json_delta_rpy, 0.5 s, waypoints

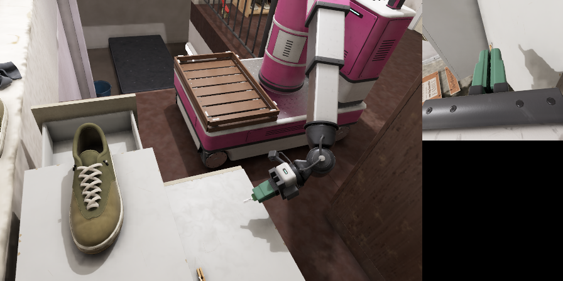R 441 675 81, 89 0 -45, -45 0 -89, 2. Camera 789 1034 729, -32 -64 -70, -93 34 11

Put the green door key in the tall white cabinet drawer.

{"arm": {"position": {"x": 96.2, "y": -87.9, "z": 71.8}, "rotation": {"roll": -0.3, "pitch": 30.1, "yaw": 16.5}, "grip": 0.00}}
